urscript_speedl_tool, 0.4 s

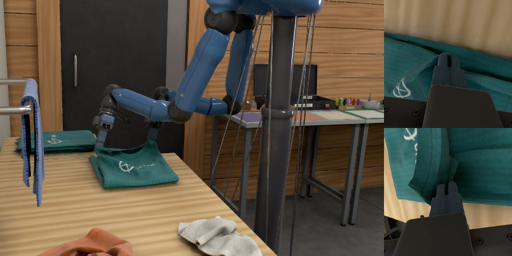R -150 488 1749, -14 81 -56, -38 48 79, 3. L -348 487 1668, -18 89 -42, -36 34 87, 4. Base. Camera 1384, 1 23 97, 100 -4 0

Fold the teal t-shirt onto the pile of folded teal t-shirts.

speedl(in_tool([-0.001, 0.001, 0.001, 0.00, 0.00, 0.00]), a=5) # right
rq_move(253) # right
speedl(in_tool([0.000, 0.001, 0.001, 0.00, 0.00, 0.00]), a=5) # left
rq_move(250) # left
set_base([0.000, 0.000, 0.000])
